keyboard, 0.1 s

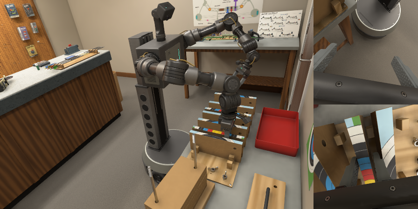R 260 678 763, 0 100 0, -51 0 -86, 30. L 485 661 1316, -53 85 -3, -6 0 100, 110. Base. Camera 785, -7 50 86, 99 14 0

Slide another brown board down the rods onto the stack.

-
